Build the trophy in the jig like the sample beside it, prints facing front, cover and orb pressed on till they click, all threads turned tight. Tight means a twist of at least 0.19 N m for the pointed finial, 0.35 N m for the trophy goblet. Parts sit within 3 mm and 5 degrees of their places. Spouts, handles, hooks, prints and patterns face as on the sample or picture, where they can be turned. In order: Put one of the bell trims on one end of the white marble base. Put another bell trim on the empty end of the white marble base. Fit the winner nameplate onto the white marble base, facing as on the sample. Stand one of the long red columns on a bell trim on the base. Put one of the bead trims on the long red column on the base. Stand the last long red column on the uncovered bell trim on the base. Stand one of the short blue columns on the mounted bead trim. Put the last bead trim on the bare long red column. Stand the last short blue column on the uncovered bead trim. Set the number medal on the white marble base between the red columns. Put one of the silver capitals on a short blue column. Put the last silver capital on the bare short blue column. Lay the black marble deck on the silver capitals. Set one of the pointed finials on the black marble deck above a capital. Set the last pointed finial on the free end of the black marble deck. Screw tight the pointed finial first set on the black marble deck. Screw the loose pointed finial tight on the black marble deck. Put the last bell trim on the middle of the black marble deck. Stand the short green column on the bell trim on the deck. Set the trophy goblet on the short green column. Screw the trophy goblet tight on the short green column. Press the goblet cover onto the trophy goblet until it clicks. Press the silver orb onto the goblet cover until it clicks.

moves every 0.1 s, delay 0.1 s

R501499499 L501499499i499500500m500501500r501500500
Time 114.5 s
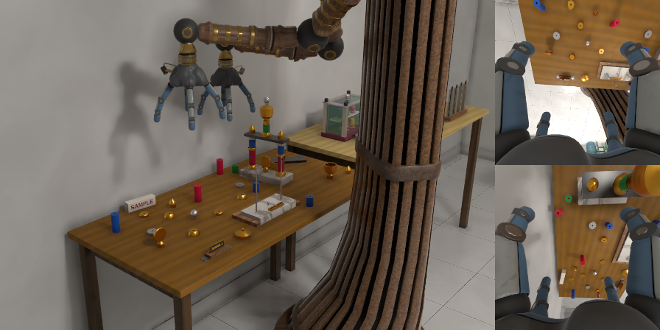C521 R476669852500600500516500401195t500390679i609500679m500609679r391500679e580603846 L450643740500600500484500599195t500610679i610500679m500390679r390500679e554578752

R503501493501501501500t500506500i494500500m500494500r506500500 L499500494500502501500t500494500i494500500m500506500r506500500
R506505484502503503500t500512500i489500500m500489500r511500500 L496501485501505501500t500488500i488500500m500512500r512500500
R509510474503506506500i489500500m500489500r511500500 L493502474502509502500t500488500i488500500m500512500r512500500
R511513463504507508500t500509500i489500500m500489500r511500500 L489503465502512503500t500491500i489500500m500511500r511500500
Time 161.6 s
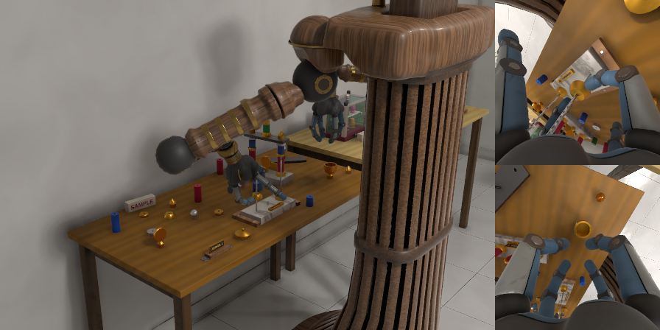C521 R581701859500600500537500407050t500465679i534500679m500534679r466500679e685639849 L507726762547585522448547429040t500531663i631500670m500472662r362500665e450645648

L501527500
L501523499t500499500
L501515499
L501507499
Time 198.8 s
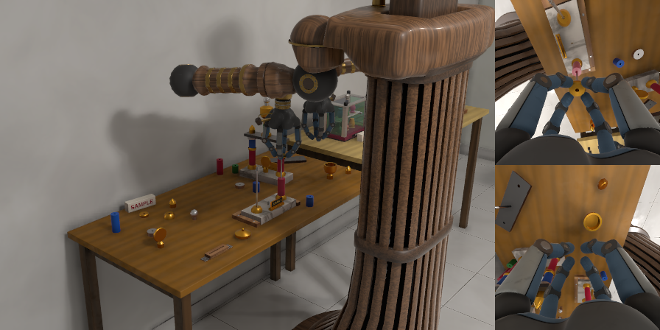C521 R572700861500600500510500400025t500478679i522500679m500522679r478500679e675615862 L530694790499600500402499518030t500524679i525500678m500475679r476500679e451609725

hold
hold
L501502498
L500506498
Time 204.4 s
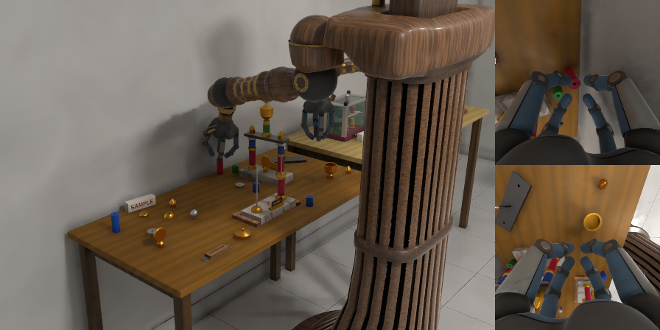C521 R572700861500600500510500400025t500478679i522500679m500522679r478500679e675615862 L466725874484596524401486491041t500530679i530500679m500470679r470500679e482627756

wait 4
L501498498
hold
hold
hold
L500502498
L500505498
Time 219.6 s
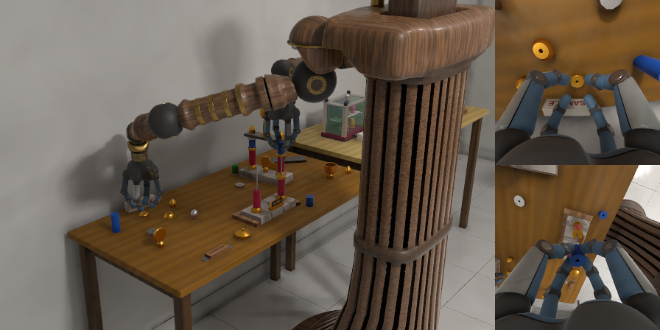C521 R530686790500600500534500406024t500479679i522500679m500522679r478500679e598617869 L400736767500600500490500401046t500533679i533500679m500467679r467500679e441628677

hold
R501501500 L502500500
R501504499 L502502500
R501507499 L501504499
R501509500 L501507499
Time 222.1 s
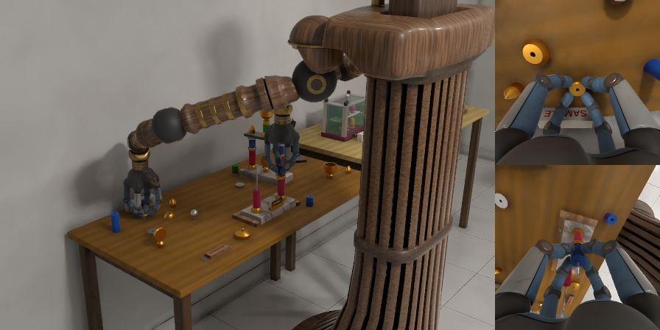C521 R530709790500600500534500406024t500479679i522500679m499522680r478500679e600629866 L400745767500600500490500400030t500525679i526500679m500475679r475500679e442633680

Li496500498
Lt500498499r504500498
hold
Rt500503498i497499498m501495498r504501498 L501500499
R501500500t500501499i499500499m500498499r501500499 L501494499
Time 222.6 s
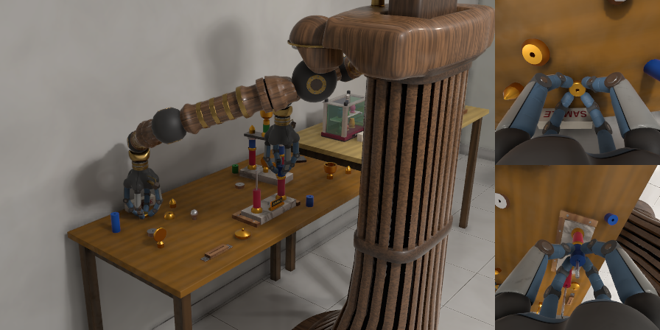C521 R530710790500600500534500406024t500479679i522500679m499522680r478500679e600629866 L400745767500600500490500400030t500525678i525500678m501476678r476500678e443633680

R501501499t500499500i501500500m500501500r499500500 L503485499
R501500499t500499500i501500500m500502500r498500500 L509471499500501500500m499504499r503501499e494484493
R501497499t500498500i502500500m500502500r498500500 L517460499500502500500e492477489
R501492500t500497500i503500500m500503500r497500500 L527458498500502500500e493476484
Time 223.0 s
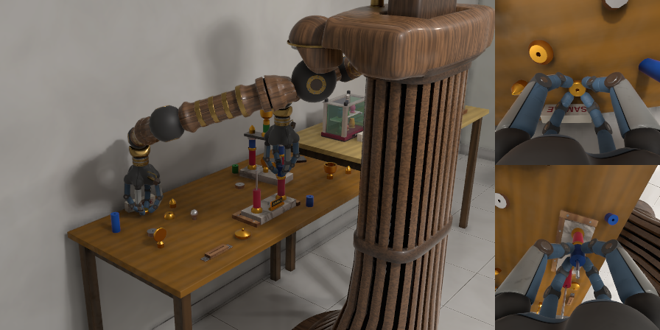C521 R530710790500600500534500406026t500478679i523500679m499523680r477500679e600629866 L401739767500600500489500401030t500525678i525500678m501476678r476500678e441629677

R501485500t500494500i506500500m500505500r495500500 L536459498500503500500r504500498e494478485
R502474500i505500500 L541463498500503499500e496482485
R502464500t500498500i501500500m500501500r499500500 L544467497500503499500e497484487
R501463499t500497499i503500500m500503499r497500499 L547470497500504499500e497484492
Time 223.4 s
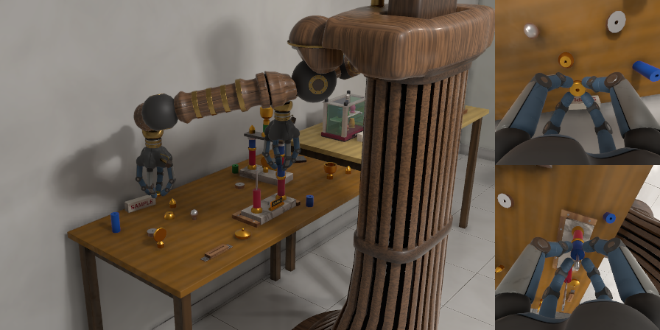C521 R530703790499600500534501406035t500472679i528500679m499528680r473500679e600626867 L415721766499600501486501401030t500525678i525500678m500476679r476500679e438618668

R503468499i502500500 L549472497499504499500
R509479500t500498500r498500500 L549474497499504499500
R517491500 L550475497500504499500
R528507499 L551476497500503499500e499490501
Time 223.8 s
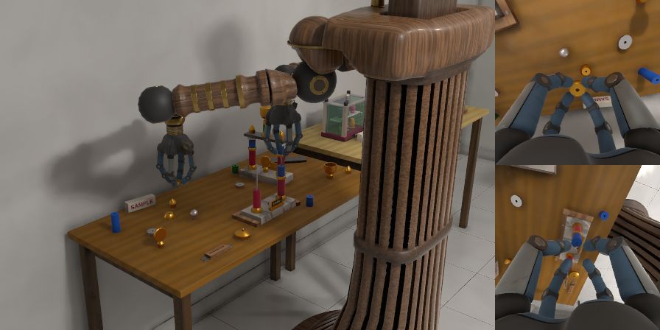C521 R532690790499600501534501406040t500470678i530500679m499530679r470500678e600619869 L435709765499600501480500402030t500525678i525500678m500476679r476500678e437611664

R536520498 L552477497500503499500e499490505
R537531499 L553479498500504499500e499492508
R535537499 L553480497499504499500e499493512
R530542499 L552481497499504499500e499493515
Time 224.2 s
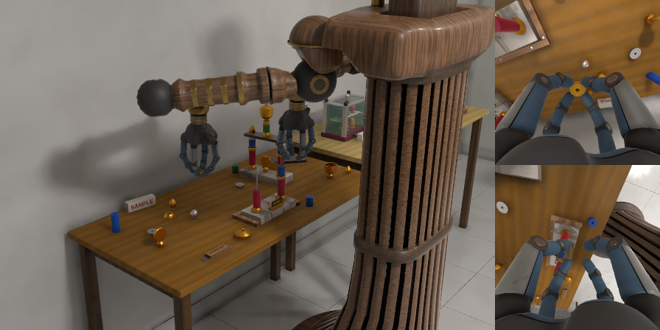C521 R546698790499600500534501406041t500470679i530500679m499530679r470500679e611624870 L457699764499600502475501403030t500525678i525500678m500476679r476500678e437606663

R525544499 L552482497500503499500e499494515
R518545499 L553483497500503499500e500497520
R513543499 L553484496499504499500e500499523
R508536499 L552487496e501499527
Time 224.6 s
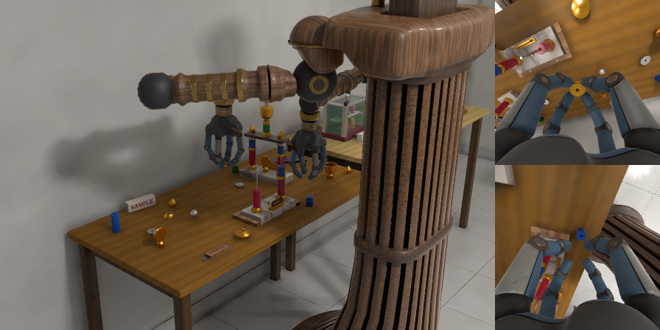C521 R556717790500600500534500406041t500470679i530500679m499531679r470500679e623633868 L480691763499600501470501405030t500525678i525500678m500476679r476500678e436603670

R504528499 L549489497500503499500e502499528
R502519499 L541494498
R501512499 L532499497500502499500
L521503497
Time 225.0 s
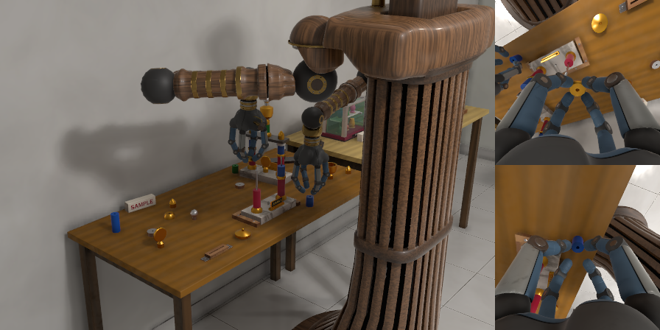C521 R559731790500600500534500406041t500470679i530500679m499531679r470500679e625639866 L501687762499600501466501406030t500525678i525500678m500476679r476500678e437603681

L511505498
L504504499
hold
hold
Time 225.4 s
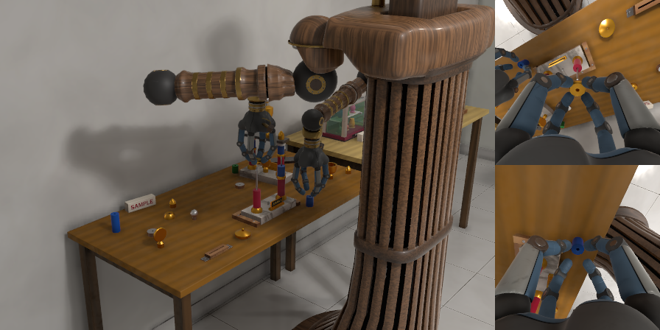C521 R559732790500600500534500406041t500470679i530500679m499531679r470500679e625639866 L507689762499600501465501406030t500525678i525500678m500476679r476500678e437605685

hold
R501503499 L500502499
R501507499 L500505499
R500511499 L500508499500500499500
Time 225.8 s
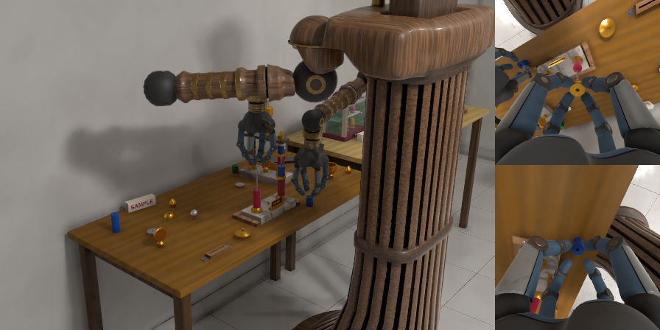C521 R559733790500600500534500406041t500470679i530500679m499531679r470500679e625640866 L507690762500600501465501406030t500525678i525500678m500476679r476500678e437606685

R500513499 L501509499
R500514499 L501508499
R501515499 L500506499
R501512499 L500504499
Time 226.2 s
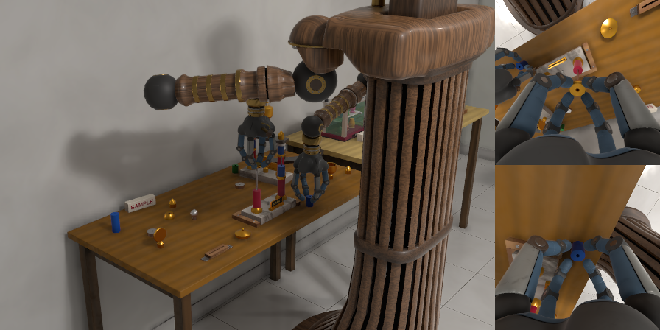C521 R559739790500600500534500406041t500470679i530500679m499531679r470500679e625642865 L507693762501600501465501406030t500525678i525500678m500476679r476500678e438608685

R500507499500501500500 L501503499
R500503499 L501502499
Lm500505498r503500499
hold
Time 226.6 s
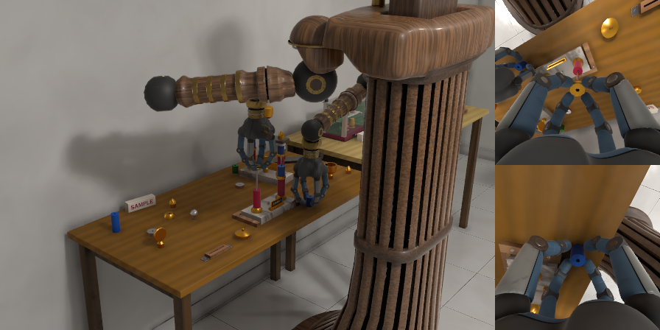C521 R558742790500600500533500406041t500470679i530500679m499531679r470500679e625644864 L507695762501600501465501406030t500525678i525500678m500476679r476500678e438609685

hold
Rt500506500i495500500m501495500r505500500 L501502499
L501506499
Rt500506500i495500500r506500500 L500511499e502504503
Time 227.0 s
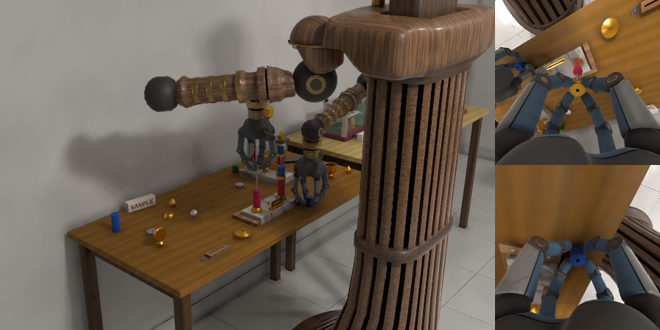C521 R559742790500600500533500406037t500473679i528500679m500529679r472500679e625644864 L507696762501600501465501406030t500525678i525500678m500476679r475500679e438610685

Rt500506500i495500500m500495500r506500500 L500515500
Rt500506500i495500500m500495500r506500500 L500519499
Rt500506500i495500500m500495500r506500500 L501521499
Rt500501500i497500500m500499500r503500500 L501522499
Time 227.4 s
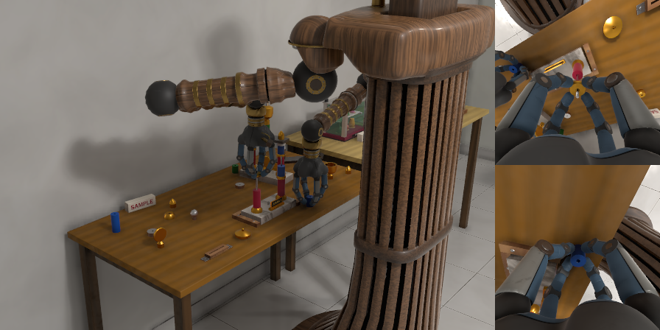C521 R559742790500600500533500406025t500479680i523500679m500524679r478500680e625644864 L506703762501600501465501406030t500525678i525500678m500476679r475500679e438613685

Rt500504498i495500497m500495497r506500497 L501522499
Rt500504497 L500520499
Ri495500497 L501517499
L500512499e501504501
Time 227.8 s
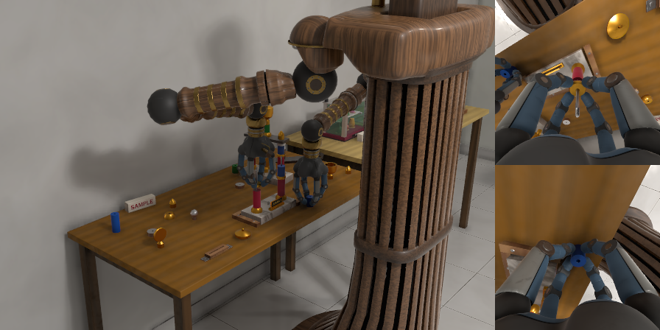C521 R559742790500600500533500406024t500480679i523500679m501524679r479500680e625644864 L507713762501600501465501406030t500525678i525500678m500476679r475500679e439619685

L501507499
L501503499
hold
hold
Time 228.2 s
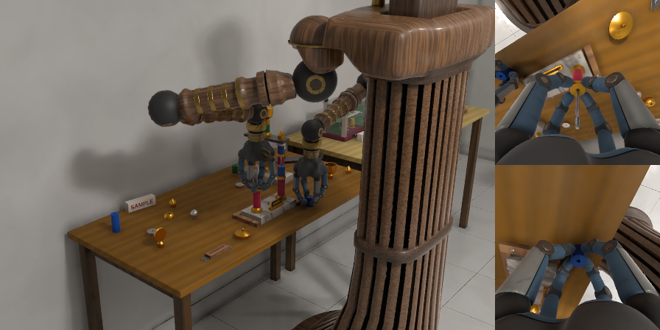C521 R559742790500600500533500406024t500480679i523500679m501524679r479500679e625644864 L507716762501600501465501406030t500525678i525500678m500476679r475500679e440621685

R501498499 L500500499t500498499i498500499m500503498r503500499
R501496499 Lt500499500i499500500m500501500r501500500
R500495500 Lt500501500i501500500m500499500r499500500
R500496500 L501498499t500502500i501500500m500499500r498500500
R500496499 L501493499t500502500i502500500m500498500r498500500
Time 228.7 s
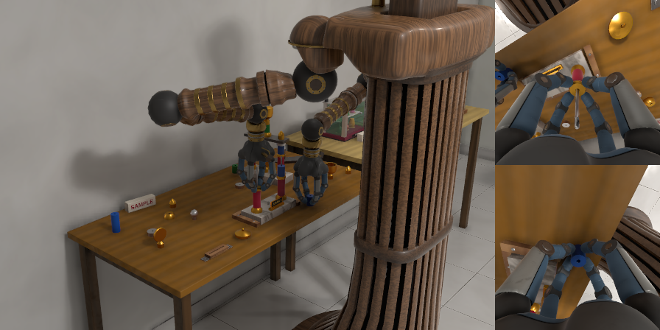C521 R559741790500600500533500406024t500480679i523500679m501524679r479500679e625643864 L507716762501600501465501406031t500526679i526500679m500475679r475500679e440621685

R500494499500499500500 L500485499t500503500i503500500m500497500r497500500
R500483496500497500500 L500472499t500504500i504500500m500495500r495500500
R498472492500496500500 L501462500500499500500m500495500
R495466485500495500500 L501459499500498500500i503500500e497475502
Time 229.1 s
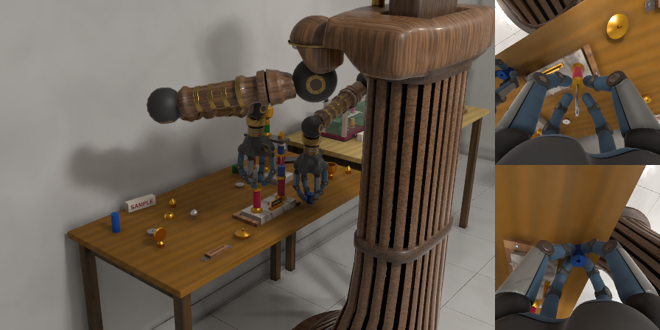C521 R559739790500600500534500406024t500480679i523500679m501524679r479500679e624641865 L507711762501600501465501406036t500529679i528500679m500473679r473500679e439617685

R492463479500494500500 L500462499499497500500t500497500i497500500m500503500r503500500
R489464476500493500500 L498468497t500498500i497500499m500504499r504500499
R485466474500492500500 L493476495500498500500t500497499i495500498m500506498r505500498
R482468473500492500500 L482485488500498500500t500500501i501500500m500501500r501500500
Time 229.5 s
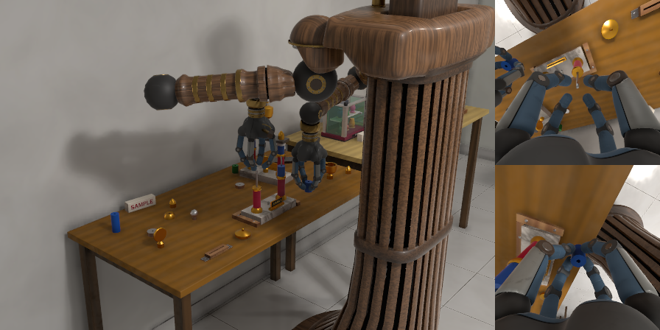C521 R555722781499600500543500410024t500480679i523500679m501524679r479500679e613637866 L506693762500600501468501405037t500529679i529500679m500472679r472500679e438608684

R480469473500492500500 L471492479500497500500t500497499i497500499m500504499r503500499
R477470475500492500500 L463498474500496500500t500499500i501500501m500499501r500500501e498493451
R474471476500491500500 L459502472500496500500t500498499i499500500m500502499r502500499e500492446
R471472479500491500500 L458506471500496500500t500498499i498500499m500502499r502500499e504495448
